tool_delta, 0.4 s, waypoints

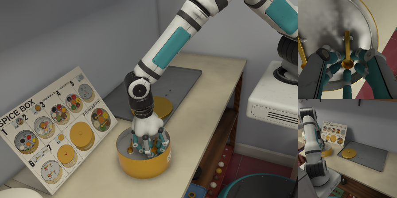R -39 622 669, 11 99 -2, 44 -6 -90, 31, tips 0 -23 147, 23 -7 147, 14 19 146, -14 19 147, -23 -8 147. Base. Camera 708, -5 53 85, 100 9 0

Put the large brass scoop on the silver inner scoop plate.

R502502475500500500489t500507497i491503496m496494497r505493496l510503495 B500500500
